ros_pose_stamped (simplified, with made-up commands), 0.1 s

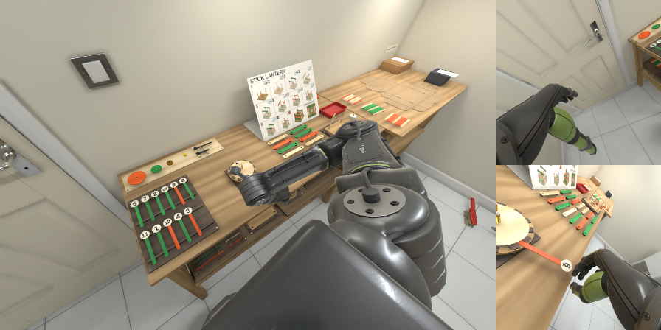R 286 -351 26, 0 -5 -100, 1 -100 5, 11, tips 16 36 123, 24 61 125, 6 62 124, -10 40 66, -21 39 59. L 324 493 344, 0 0 -100, -100 0 0, 96, tips 15 12 123, 21 -106 124, 4 -106 125, -13 -107 122, -28 -104 102. Base. Head -41 48. Camera 80 -51 605, 50 -44 -74, -66 -75 0
right_pose: {position: {x: 0.2861, y: -0.3507, z: 0.0262}, orientation: {x: 1.000, y: 0.006, z: 0.001, w: 0.027}}
right_gripper: {position: 0.0107}
right_thumb: {thumb_x: 0.0155, thumb_y: 0.0356, thumb_z: 0.1230}
right_index: {index_x: 0.0236, index_y: 0.0610, index_z: 0.1245}
right_middle: {middle_x: 0.0059, middle_y: 0.0615, middle_z: 0.1244}
right_ring: {ring_x: -0.0099, ring_y: 0.0402, ring_z: 0.0656}
right_little: {little_x: -0.0215, little_y: 0.0390, little_z: 0.0594}
left_pose: {position: {x: 0.3240, y: 0.4932, z: 0.3442}, orientation: {x: 0.707, y: -0.707, z: 0.000, w: 0.001}}
left_gripper: {position: 0.0960}
left_thumb: {thumb_x: 0.0150, thumb_y: 0.0120, thumb_z: 0.1231}
left_index: {index_x: 0.0211, index_y: -0.1056, index_z: 0.1242}
left_middle: {middle_x: 0.0040, middle_y: -0.1062, middle_z: 0.1253}
left_ring: {ring_x: -0.0126, ring_y: -0.1069, ring_z: 0.1215}
left_little: {little_x: -0.0282, little_y: -0.1044, little_z: 0.1022}
base: {forward: 0.0000, left: 0.0000, turn_left: 0.000}
head: {pan: -0.717, tilt: 0.837}

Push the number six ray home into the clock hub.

right_pose: {position: {x: 0.2863, y: -0.3508, z: 0.0266}, orientation: {x: 1.000, y: 0.006, z: 0.002, w: 0.027}}
right_gripper: {position: 0.0174}
right_thumb: {thumb_x: 0.0153, thumb_y: 0.0307, thumb_z: 0.1242}
right_index: {index_x: 0.0241, index_y: 0.0629, index_z: 0.1250}
right_middle: {middle_x: 0.0062, middle_y: 0.0634, middle_z: 0.1250}
right_ring: {ring_x: -0.0099, ring_y: 0.0402, ring_z: 0.0662}
right_little: {little_x: -0.0214, little_y: 0.0391, little_z: 0.0598}
left_pose: {position: {x: 0.3239, y: 0.4932, z: 0.3442}, orientation: {x: 0.707, y: -0.707, z: 0.000, w: 0.001}}
base: {forward: 0.0000, left: -0.0001, turn_left: 0.000}
